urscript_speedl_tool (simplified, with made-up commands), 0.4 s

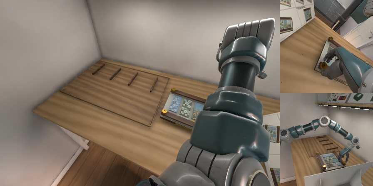R 455 488 384, 1 100 -1, -51 -1 -86, 32, tips 15 23 125, 23 70 126, 6 70 125, -10 40 66, -21 39 60. Base. Head -38 46. Camera 557, 0 72 69, 100 0 0

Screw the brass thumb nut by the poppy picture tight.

speedl(in_tool([0.004, -0.005, -0.001, 0.00, 0.00, 0.00]), a=5)
rq_move(198)
set_thumb([0.000, 0.015, 0.000])
set_index([0.000, -0.015, 0.000])
set_middle([0.000, -0.013, 0.000])
set_ring([0.000, 0.000, 0.000])
set_little([0.000, 0.000, 0.000])
set_base([0.000, 0.000, 0.000])
set_head([0.00, 0.00])
